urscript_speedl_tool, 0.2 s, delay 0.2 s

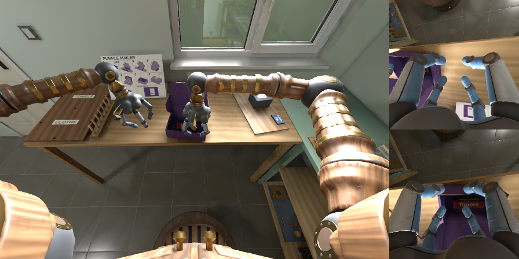R 11 609 479, 0 100 1, -62 -1 79, 71, tips 0 -45 179, 45 0 179, 0 45 178, -45 0 179. L -282 586 511, 21 98 -2, -77 15 -62, 62, tips 0 41 179, 41 0 179, 0 -41 179, -41 0 179. Base. Head 0 52. Camera 1561, 0 79 61, 100 0 0

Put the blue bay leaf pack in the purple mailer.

speedl(in_tool([-0.202, -0.223, -0.026, -0.02, 0.01, 0.13]), a=5) # right
rq_move(163) # right
set_thumb([0.000, 0.000, 0.000]) # right
set_index([0.000, 0.000, 0.000]) # right
set_middle([0.000, 0.000, 0.000]) # right
set_ring([0.000, 0.000, 0.000]) # right
speedl(in_tool([0.001, -0.002, 0.000, 0.00, 0.00, 0.00]), a=5) # left
rq_move(174) # left
set_thumb([0.000, 0.000, 0.000]) # left
set_index([0.000, 0.000, 0.000]) # left
set_middle([0.000, 0.000, 0.000]) # left
set_ring([0.000, 0.000, 0.000]) # left
set_base([0.000, 0.000, 0.00])
set_head([0.00, 0.00])
